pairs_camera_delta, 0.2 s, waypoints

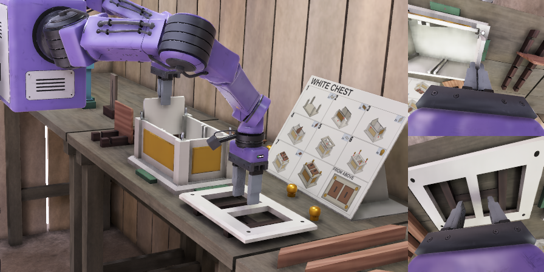R 98 137 1588, -4 96 26, -49 -25 83, 52. L -115 -104 1973, -5 96 26, -50 -25 83, 7. Base. Camera 1417, 5 -97 -26

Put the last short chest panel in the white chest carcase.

R: position x=+0 y=+0 z=+0 | L: position x=-3 y=+45 z=+13 rotation rx=+0.0 ry=+0.1 rz=-0.1 grip=-7 | base forward=+0 left=+0 turn_left=+0.0
